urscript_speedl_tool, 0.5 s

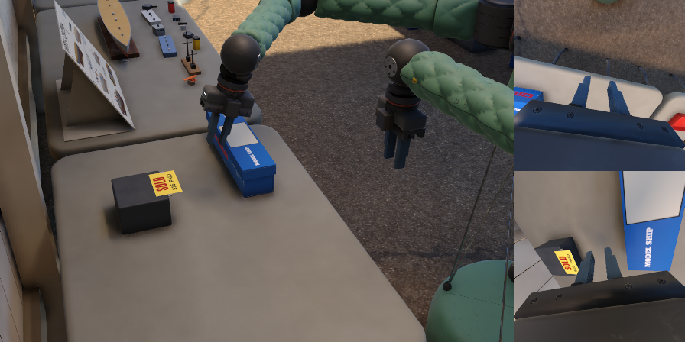R -96 702 1213, -29 95 -10, 90 30 31, 20. L 280 655 1051, 0 100 0, 32 0 -95, 32. Camera 836, 0 55 84, 100 0 0

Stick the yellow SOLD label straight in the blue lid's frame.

speedl(in_tool([-0.158, -0.134, 0.072, 0.53, -0.01, 0.01]), a=5) # right
rq_move(208) # right
speedl(in_tool([0.000, 0.000, 0.000, 0.00, 0.00, 0.00]), a=5) # left
rq_move(181) # left
